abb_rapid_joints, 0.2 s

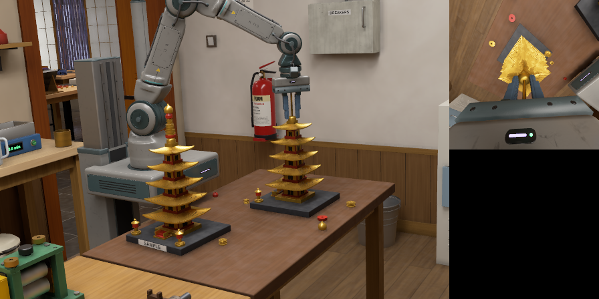R joints -13 17 22 106 -8 58 -93, 450 240 297, 0 0 -100, -75 -66 0, 23. Torso joints 528. Base. Camera 1373 -1442 631, -56 80 -22, 82 57 -6
MoveAbsJ [-13.2,16.9,22.1,106.0,-7.6,58.4,-93.0], vmax, fine, tool0;
g_MoveTo 23.5;
Set_torso [528.1];
Set_base [0.0,0.0,0.0];

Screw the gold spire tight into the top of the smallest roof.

MoveAbsJ [-17.0,16.5,17.4,106.1,-5.8,58.1,-66.1], vmax, fine, tool0;
g_MoveTo 0.3;
